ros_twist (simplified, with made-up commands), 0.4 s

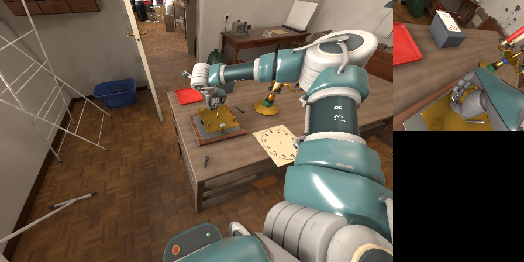R 578 -279 929, -1 0 -100, 44 -90 -1, 17, tips 15 31 124, 24 64 125, 6 63 125, -10 42 56, -22 42 51. Base. Head -20 50. Camera 126 -30 1353, 60 -22 -77, -34 -94 0

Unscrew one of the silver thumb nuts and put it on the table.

twist: {linear: {x: 0.000, y: 0.001, z: 0.005}, angular: {x: 0.02, y: -0.01, z: 1.88}}
gripper: {position: 0.002}
thumb: {thumb_x: 0.000, thumb_y: -0.004, thumb_z: 0.002}
index: {index_x: 0.000, index_y: 0.000, index_z: 0.000}
middle: {middle_x: 0.000, middle_y: 0.000, middle_z: 0.000}
ring: {ring_x: 0.001, ring_y: 0.004, ring_z: -0.004}
little: {little_x: 0.000, little_y: 0.000, little_z: 0.000}
cmd_vel: {linear: {x: 0.000, y: 0.000}, angular: {z: -0.002}}
head: {pan: 0.00, tilt: 0.00}
